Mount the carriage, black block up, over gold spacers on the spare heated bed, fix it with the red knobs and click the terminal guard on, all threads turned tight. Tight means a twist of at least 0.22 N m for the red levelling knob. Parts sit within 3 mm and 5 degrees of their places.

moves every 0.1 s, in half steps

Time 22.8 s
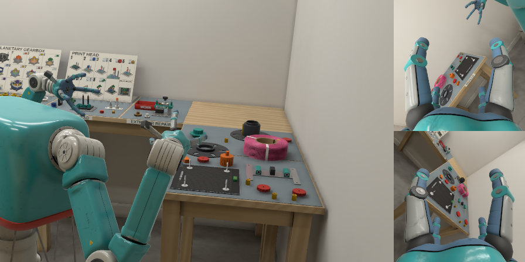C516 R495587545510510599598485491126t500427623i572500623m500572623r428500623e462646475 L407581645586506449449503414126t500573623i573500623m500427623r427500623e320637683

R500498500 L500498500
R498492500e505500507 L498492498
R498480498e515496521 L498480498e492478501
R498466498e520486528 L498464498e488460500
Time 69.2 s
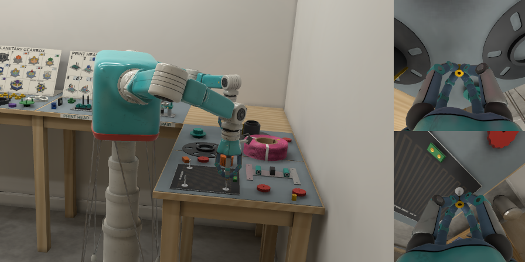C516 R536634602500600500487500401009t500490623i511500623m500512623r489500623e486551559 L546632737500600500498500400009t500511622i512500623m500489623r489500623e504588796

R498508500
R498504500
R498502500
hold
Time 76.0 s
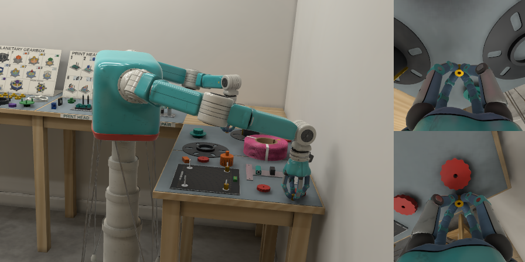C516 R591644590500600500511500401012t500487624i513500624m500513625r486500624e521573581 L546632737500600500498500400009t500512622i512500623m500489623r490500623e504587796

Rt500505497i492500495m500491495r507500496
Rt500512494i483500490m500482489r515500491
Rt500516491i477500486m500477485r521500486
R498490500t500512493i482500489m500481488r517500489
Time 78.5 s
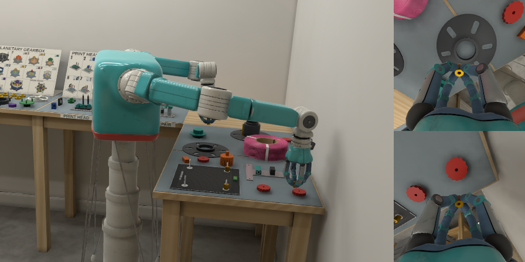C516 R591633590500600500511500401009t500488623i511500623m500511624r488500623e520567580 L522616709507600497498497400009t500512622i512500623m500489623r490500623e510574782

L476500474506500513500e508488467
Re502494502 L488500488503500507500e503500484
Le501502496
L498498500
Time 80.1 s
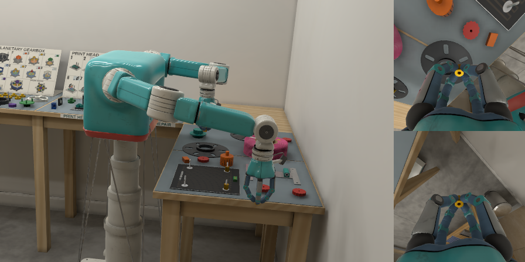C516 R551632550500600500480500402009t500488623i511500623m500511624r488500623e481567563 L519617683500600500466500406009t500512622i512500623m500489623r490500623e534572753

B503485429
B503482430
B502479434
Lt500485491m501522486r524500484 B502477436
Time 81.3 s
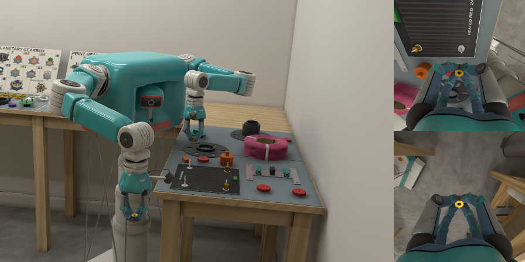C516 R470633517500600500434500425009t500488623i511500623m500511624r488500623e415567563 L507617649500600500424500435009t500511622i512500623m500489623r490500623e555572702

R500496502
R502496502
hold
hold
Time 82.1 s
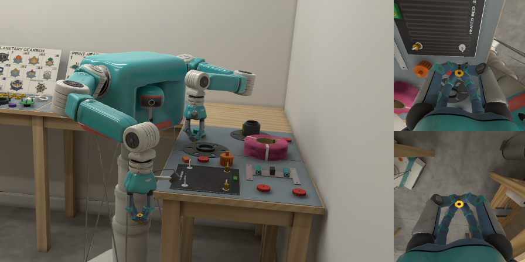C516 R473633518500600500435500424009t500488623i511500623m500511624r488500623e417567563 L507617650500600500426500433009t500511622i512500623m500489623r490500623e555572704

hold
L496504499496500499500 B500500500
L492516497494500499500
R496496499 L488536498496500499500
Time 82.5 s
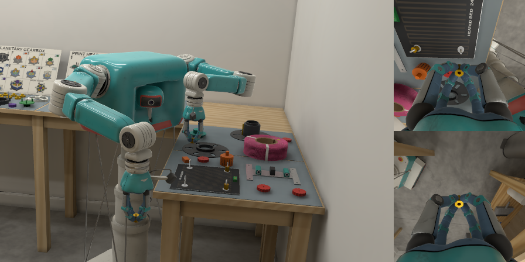C516 R471633518500600500434500424009t500488623i511500623m500511624r488500623e415567563 L506618649500600498425499434009t500511622i512500623m500489623r490500623e554573703

R508498503i480499488m501479487r519499489 L496550497
R510498502500498500500i480499488m501479487r519499489 L500548498502498500500
Ri480499488m501479487r518499489 L498532500506500501500
Ri480499488m501479487r519499489 L494514501
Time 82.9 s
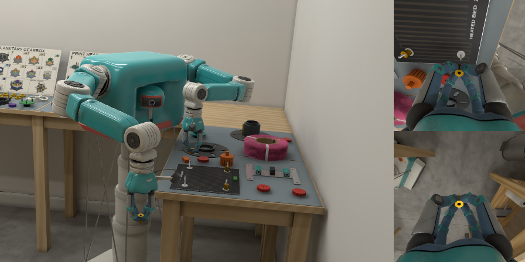C516 R474633518500600500436500423009t500488623i511500623m500511624r488500623e417567563 L506628649500600499426500433009t500511622i512500623m500489623r490500623e554578704

R492498501i480499488m501479487r519499489
Ri480499488m501479487r519499489 L500498500
R496498499500502500500i480499488m501479487r519499489
R496496501i480499488m501479487r519499489 L496496499
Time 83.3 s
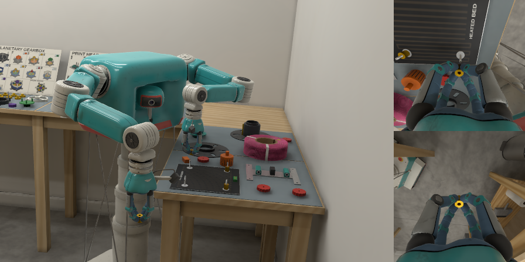C516 R473633518500600500436500423009t500488623i511500623m500511624r488500623e417567563 L506629648500600500426500433009t500511622i512500623m500489623r490500623e553579703

Ri480499488m501479487r519499489
Ri480499488m501479487r519499489 L498498500
Ri480499488m501479487r519499489 L498502500
Ri480499488m501479487r519499489 L496506497
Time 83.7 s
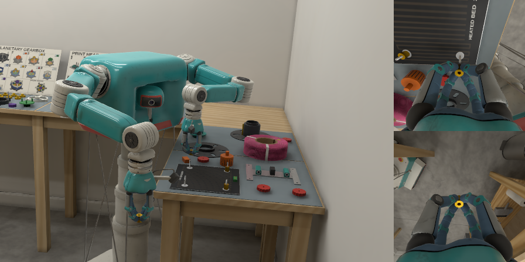C516 R473633518500600500435500424009t500488623i511500623m500511624r488500623e417567563 L506630648500600500426500433009t500511622i512500623m500489623r490500623e553579703

Ri480499488m501479487r519499489 L494512497
Ri480499488m501479487r519499489 L494516497
Ri480499488m501479487r519499489 L496514499
Ri480499488m501479487r519499489 L498512500
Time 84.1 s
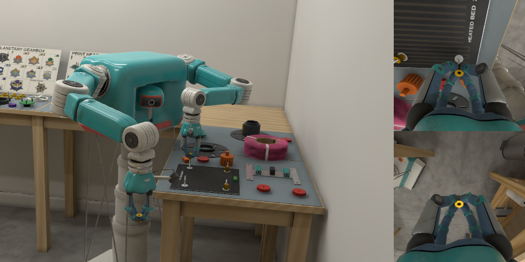C516 R473633518500600500435500424009t500488623i511500623m500511624r488500623e417567563 L505633647500600500426500433009t500511622i512500623m500489623r490500623e552581702

Ri480499488m501479487r519499489 L500510500
Ri480499488m501479487r519499489 L500506502
Ri480499487m501479486r519499488 L498502502
Ri480499487m501479486r519499488
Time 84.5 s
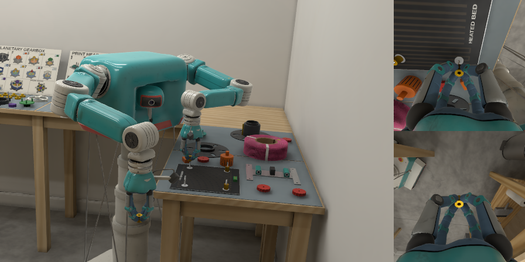C516 R473633518500600500435500424009t500488623i511500623m500511623r488500623e417567563 L505635647500600500426500433009t500511622i512500623m500489623r490500623e552582703

Ri480499488m501479487r519499489
Ri480498488m501479487r519498489
Ri480498488m501479487r519498489
Ri480498488m501479487r519498489 L498504502
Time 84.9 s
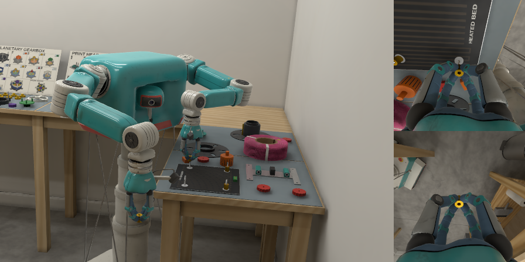C516 R473633518500600500435500424009t500488623i511500623m500511623r488500623e417567563 L505635647500600500426500433009t500511622i512500623m500489623r490500623e552582703

Ri480498488m501479487r519498488 L498510502
Ri480498488m501479487r519498488 L498520502
Ri480498488m501479487r519498488 L498526500
Ri480498488m501479487r519498489 L498522500
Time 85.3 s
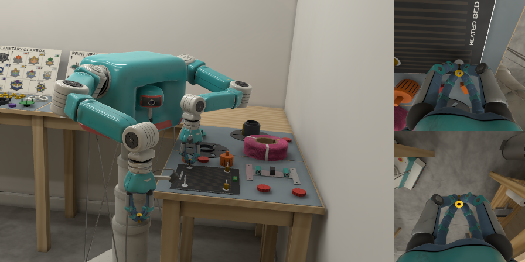C516 R473633518500600500435500424009t500488623i511500623m500511623r488500623e417567563 L505638647500600500426500433009t500511622i512500623m500489623r490500623e552584703

Ri480498488m501479487r519498489 L498514502t500489494i481500490m501517490r519500489
Ri480498488m501479487r519498489 L498510502t500496498i493500497m500506497r507500497
Ri480498488m501479487r519498488 Lt500501500i501500500m500499500r499500500
Ri480498488m501479487r519498488 Lt500502500i502500500m500498500r498500500
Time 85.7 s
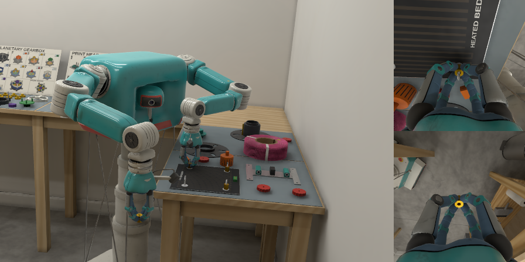C516 R473633518500600500435500424009t500488623i511500623m500511623r488500623e417567563 L505642647500600500426500433012t500512622i513500624m500487623r488500624e551586703

Ri480498488m501479487r519498488 Lt500503499i503500499m500497499r497500499
Ri480498488m501479487r519498489 Lt500504499i503500499m500497499r496500499
Ri480498488m502479487r519498489 L500498500t500506501i506500500m500494500r493500500
Ri480498488m502479487r519498489 Li505500500
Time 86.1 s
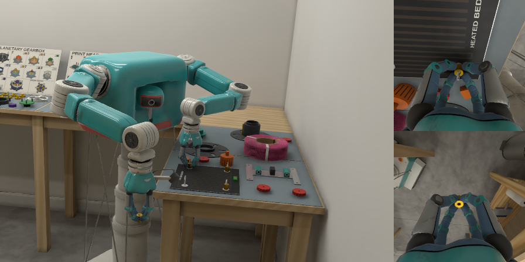C516 R473633518500600500435500424009t500488623i511500623m500511623r488500623e417567563 L505642647500600500426500433020t500517622i517500623m500484622r484500623e551586703

R498496502i480498488m502479487r519498488
R501490506496500497500i480498488m502479487r519498488 L498488502
R503482517493500493500i480498488m502479487r519498488 L500478502r499500500
R507472534486500487500i480498488m502479487r519498489 L502460502
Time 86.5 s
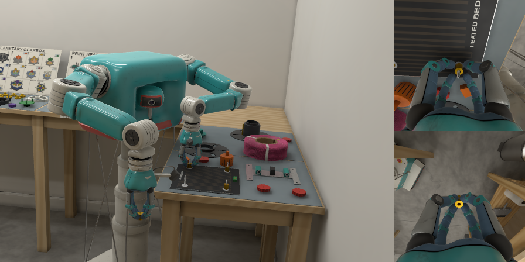C516 R473632518502600498435500424009t500488623i511500623m500511623r488500623e414566563 L505641647500600500426500433026t500520623i520500623m500480623r480500623e552584703

R511468553481500483500i480498488m502479487r519498489 L508446503498496498500
R517470570477500478500i480498488m502479487r519498489 L524442504495490495500
R521474583478500476500i480498488m502479487r519498488 L542444505491484492500t500504500i504500500m500496500r496500500
R525480593479500478500i480498488m502479487r519498488 L563454509485478491500t500510500i509500500m500490500r490500500
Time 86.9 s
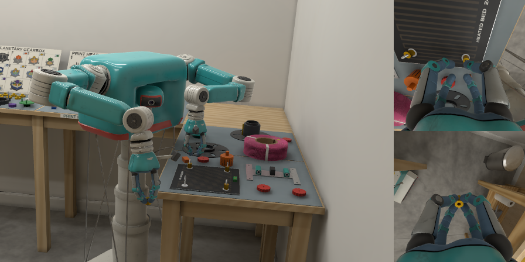C516 R478625532517597481435497424009t500488623i511500623m500511623r488500623e400559564 L510629648503600496431500428028t500521623i521500623m500480623r479500623e555578705

R528484600481500481500i480498488m502479487r519498488 L582466510483474491500i509500500
R528488600485500483500i480498488m502479487r519498488 L591478511483472491500
R528492600488500488500i480498488m502479487r519498489 L593484512481472491500
R528494600493500493500i480498488m502479487r519498489 L593488512479474490500
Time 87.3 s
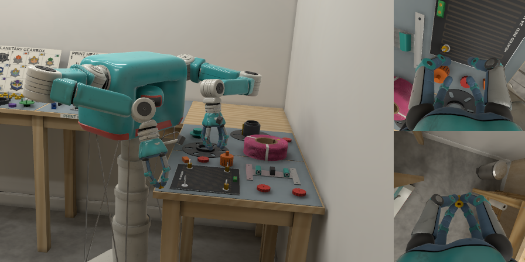C516 R484623553529590469434495425009t500488623i511500623m500511623r488500623e398558565 L530623649512598484447493416045t500530623i529500623m500471623r471500623e564574718

R530494598500500498500i480498488m502479487r519498488 L594490510479474490500
R530498596505500505500i480498488m502479487r519498488e562508492 L593492512481474493500
R530500598511500510500i480498488m502479487r519498488 L594494510479472494500e518510560
R530502598516500515500i480498488m502479487r519498489 L595498512477472494500e514518559
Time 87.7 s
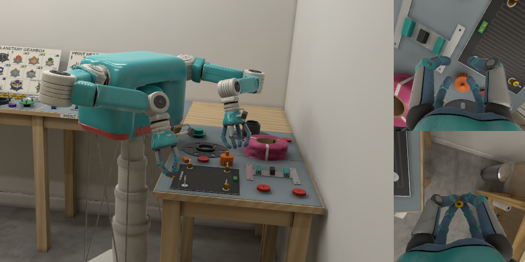C516 R491623575527592471435496424009t500488623i511500623m500511623r488500623e411560563 L551622651521594473464481409046t500530623i530500623m500470623r470500623e569575732

R530504596521500520500i480498488m502479487r519498489 L593498512477474494500
R529508590523500522500i480498488m502479487r519498489 L587500511479478494500
R528512584525500522500i480498488m502479487r519498488 L578502509480480497500
R524516573525500522500i480498488m502479487r519498488 L558504508486484498500
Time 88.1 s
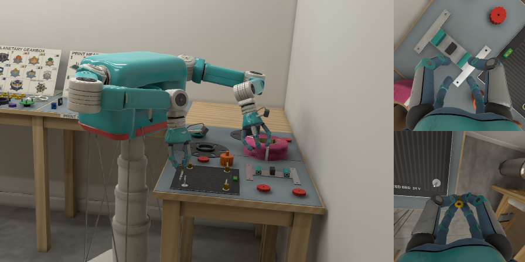C516 R498625595512598487435498424009t500488623i511500623m500511623r488500623e430565564 L571622652530588462480467408046t500530623i530500623m500470623r470500623e571578743

R518518560521500520500i480498488m502479487r519498488 L534502504490490498500
R511518540516500515500i480498488m502479487r519498488 L514500502
R506514523511500508500i480498488m502479487r519498489 L502498500498498500500
R502506511i480498488m502479487r519498489
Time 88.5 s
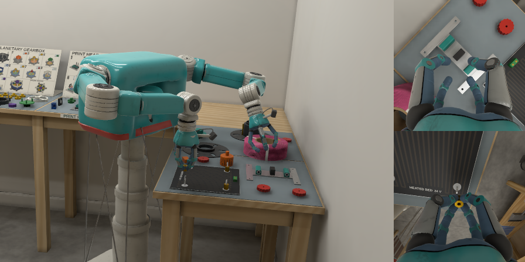C516 R501629604500600500435500424009t500488623i511500623m500511623r488500623e439569567 L576623653532586460484463408046t500530623i530500623m500470623r470500623e572579746

Ri480497488m502479487r519498488
Ri480497488m502479487r519497488
Ri480497488m502479487r519497488
Ri480497488m502479488r519497489
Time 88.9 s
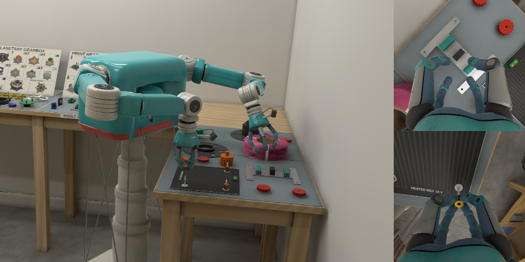C516 R501630605500600500435500424009t500488623i511500623m500511623r488500623e439569567 L576623652532586460484463408046t500530623i530500623m500470623r470500623e572579745

R498502502i480497488m502479488r519497489
R500508502i480497488m502479487r519497489
R500514502i480497488m502479487r519497489
R500516502500500502500i480497488m502479487r519497489
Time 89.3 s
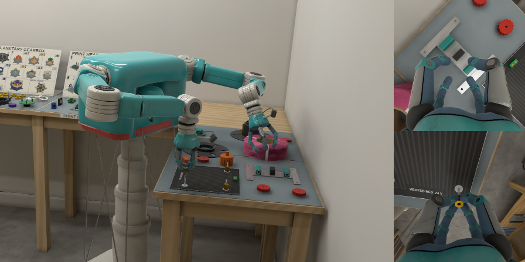C516 R501632605501600500435501424009t500488623i511500623m500511624r488500623e439570567 L576623652532586460484463408046t500530623i530500623m500470623r470500623e572579745

R500514502i480497488m502479487r519497489
R498512502i480497488m502479487r519497488
R498510502i480497488m502479487r519497488
R498506502i480497488m502479487r519497489
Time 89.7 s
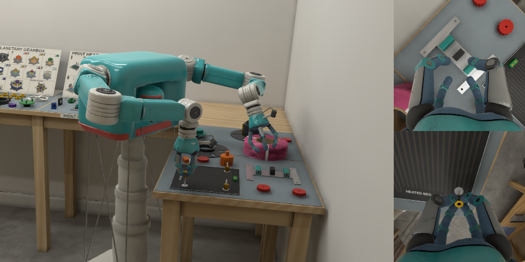C516 R501635605500600500435500424009t500488623i511500623m500511624r488500623e440572567 L575623652532586460484463408046t500530623i530500623m500470623r470500623e572579745

Ri480497488m502479487r519497489
Ri480497488m502479487r519497489
Ri480497488m502479487r519497489
Ri480497488m502479487r519497489
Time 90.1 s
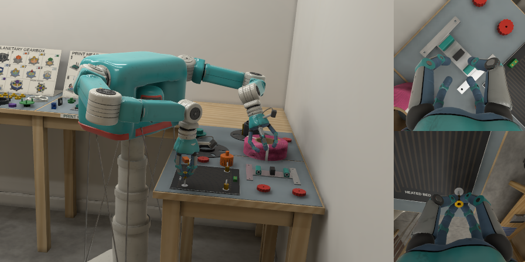C516 R501636605500600500435500424009t500488623i511500623m500511624r488500623e440572567 L575623652532586460484463408046t500530623i530500623m500470623r470500623e572579745

R500498502t501517490i477497485m502475483r523497485 L500496502
R500504502t501524483i467498473m502466471r532498474 L502494498504500503500
R498510500t501525482i466498471m502464469r533498472 L507492493507500505500
R498520500i466498471m502465469r533498472 L513494484514500511500
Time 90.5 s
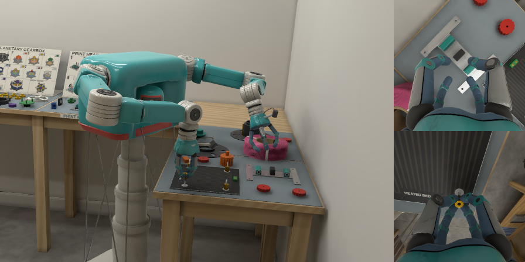C516 R501636605500600500435500424008t500489623i511500623m500510623r489500622e440573568 L576623652531587462485465408046t500530623i530500623m500470623r470500623e571579744

R498526500t501525482i466498471m502465469r533498472 L518498477519500517500
R498522500i466498471m502465469r533498472 L521510473525500520500
R500514500t500520487i472498480m501471479r527498481 L520522475527500521500
R498508500t500507497i489499495m501489495r510499495 L515534480527502521500
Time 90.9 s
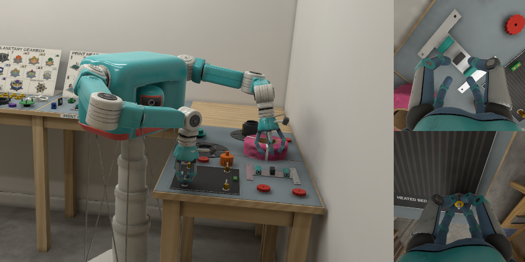C516 R501642605500600500435500424008t500489623i511500623m500510623r489500622e440576568 L581626647517596479489481403046t500530623i530500623m500470623r470500623e569577731

R498504502t500499500i501500500m500501500r499500500 L513540486525500522500
Rt500498500i502500500m500502500r498500500 L508542491523500520500
Rt500497499i503500499m500503499r497500499 L503542494520500515500
Rt500497499i504500499m500503499r497500499 L502538498514500511500
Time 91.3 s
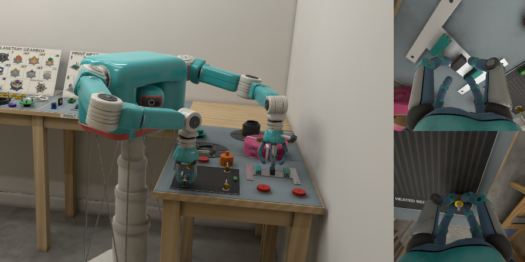C516 R501643605500600500435500424014t500486623i513500623m500513624r486500623e440576568 L582635644502600496490497401046t500530623i530500623m500470623r470500623e563579717

Rt500493500i508500500m500508500r493500500 L500532500507500505500t500496500i496500500m500504500r504500500
Rt500495501i506500500m500507500r495500501 L500522500t500495500m500505500r505500500
Rm500505500 L500512502t500495500i495500500m500505500r505500500
Lt500495500i495500500m500505500r505500500
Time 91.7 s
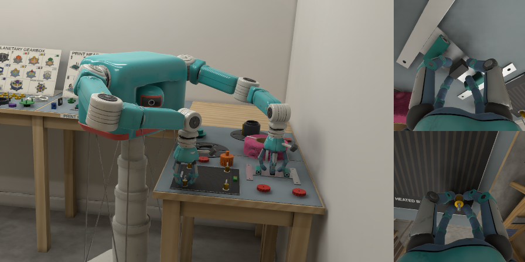C516 R501643605500600500435500424026t500480623i519500623m500520623r481500623e440576568 L582641644500600500490500401038t500525623i526500623m500474623r474500623e560581714

Lt500495500i495500500m500505500r505500500
Lt500499500i495500500m500505500r505500500
Li495500500m500500499r505500500
Li495500500m500500499r505500500
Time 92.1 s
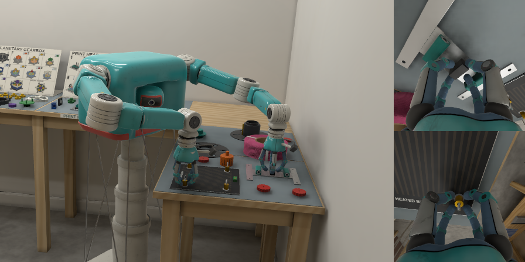C516 R501643605500600500435500424027t500480623i520500623m500520623r480500623e440576568 L582641644500600500490500401034t500524624i521500623m500477624r480500623e560581714

Li495500500r505500500
Li495500500r505500500
Li495500500r506500500
Li500500499r506500500
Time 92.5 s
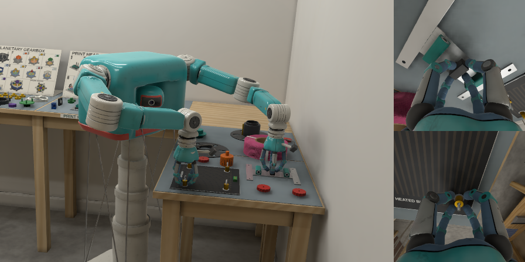C516 R501643605500600500435500424027t500480623i520500623m500520623r480500623e440576568 L583641644500600500490500401035t500524624i517500624m500476623r485500624e560581714

Li500500499r506500499
hold
Lt500487494i482500491m500516493r516500490
Lt500479489i470500482m500528485r526500481
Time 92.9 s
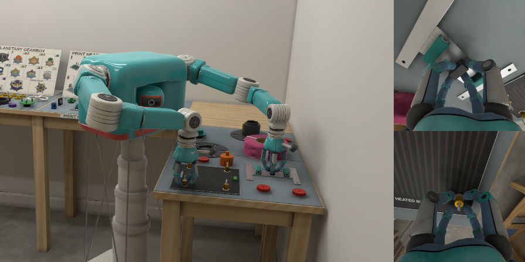C516 R501643605500600500435500424027t500480623i520500623m500520623r480500623e440576568 L582641644500600500490500401032t500523623i516500623m500477622r489500623e560581714

Lt500476487i467500477m500531481r530500476
hold
hold
L498488500
